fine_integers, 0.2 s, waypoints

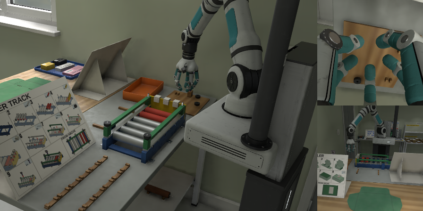R 474 -312 148, 0 1 -100, 84 -54 0, 39, tips 0 -28 147, 26 -9 146, 17 23 147, -16 22 146, -27 -8 146. Base. Camera -289 1046 756, 51 -75 -42, -81 -58 7
47412,-31174,14763,-27528,-14999,-38,3921,0,-2759,14695,2596,-869,14633,1656,2254,14663,-1613,2197,14627,-2657,-839,14646,0,0,0

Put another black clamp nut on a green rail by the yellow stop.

46669,-37292,12855,-26242,-17261,54,3933,0,-2756,14699,2599,-911,14684,1655,2270,14659,-1607,2194,14709,-2658,-769,14598,4,-1,-1
